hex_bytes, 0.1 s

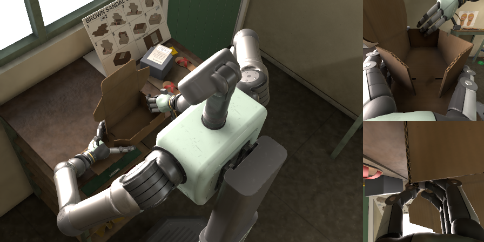R -9 1424 1115, -59 62 52, -69 -6 -72, 4, tips 0 -12 144, 23 9 145, 0 9 147, -23 0 143. L -140 1475 965, 66 5 75, 74 9 -66, 126, tips 0 87 138, 23 -85 141, 0 -80 144, -23 -77 145. Base. Camera 2348, 7 81 58, 100 -8 0

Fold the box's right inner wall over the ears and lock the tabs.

80D8028118158027D5FFF80080E8068008008008007E87F5800800800800800804800800800000800800800800800800800800800800800800800800800
